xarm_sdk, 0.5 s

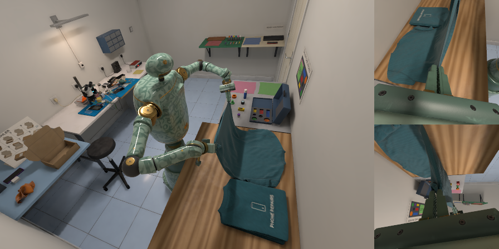R 415 -213 1110, 27 71 -65, -96 13 -26, 4. L 414 257 1108, 26 -72 -64, -96 -11 -26, 3. Base. Camera 599 -837 1884, -35 66 -67, 93 35 -14
right.set_servo_cartesian([415.3, -213.0, 1109.8, -158.3, 45.9, -81.7])
right.set_gripper_position(28)
left.set_servo_cartesian([413.5, 256.7, 1107.7, -157.8, -46.0, -99.9])
left.set_gripper_position(22)
base.move(0.0, 0.0, 0.0)

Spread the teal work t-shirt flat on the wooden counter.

right.set_servo_cartesian([338.4, -212.6, 1032.3, -171.8, 45.0, -87.3])
right.set_gripper_position(27)
left.set_servo_cartesian([336.6, 257.3, 1029.7, -171.3, -45.4, -93.8])
left.set_gripper_position(28)
base.move(-0.1, 0.0, 0.0)
